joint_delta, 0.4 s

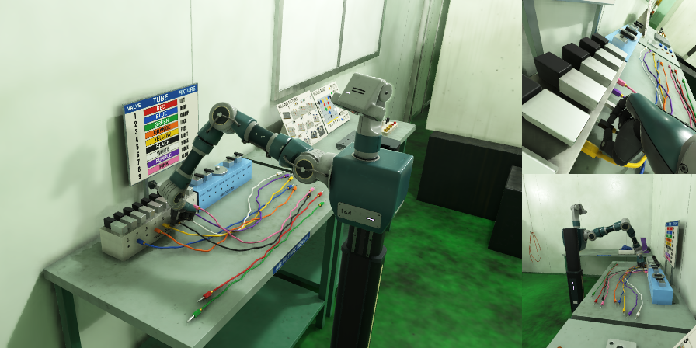R joints 10 109 -71 88 -86 62 -11, 108 -681 42, 6 -20 -98, -100 -4 -6, 2, tips 17 34 107, 18 57 108, 6 45 63, -10 43 56, -22 42 51. Torso joints 749. Base. Camera 1305 349 979, -79 -44 -42, -50 86 4

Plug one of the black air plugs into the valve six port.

R501488500459506498467498t502517489i503484490r500499501l500500500 B500500500
